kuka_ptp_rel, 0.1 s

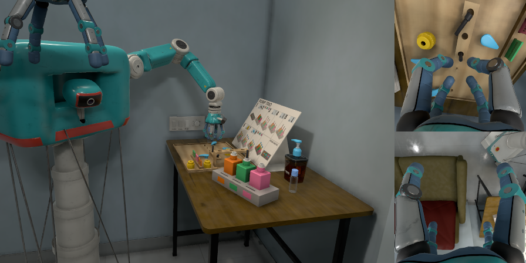R joints 110 63 -83 71 -68 106 123, 513 -319 1216, 0 0 -100, 0 100 0, 126, tips 0 -73 123, 72 0 123, 0 72 123, -72 0 123. L joints 7 107 -47 104 -80 47 -72, 269 599 844, 1 0 -100, 24 -97 0, 33, tips 0 23 123, 23 0 123, 0 -23 123, -23 0 123. Torso joints 459. Base. Camera 895 -562 1222, -51 82 -26, 84 53 3

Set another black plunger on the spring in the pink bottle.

L: PTP_REL {A1 -0.07, A2 -0.28, A3 -0.08, A4 -0.12, A5 -0.29, A6 -0.11, A7 0.09}
L: GRIP(25.9)
L: SET_thumb({thumb_x 0.0, thumb_y -6.1, thumb_z 0.0})
L: SET_index({index_x -4.1, index_y 0.0, index_z 0.1})
L: SET_middle({middle_x 0.0, middle_y 5.1, middle_z 0.0})
L: SET_ring({ring_x 5.6, ring_y 0.0, ring_z 0.0})
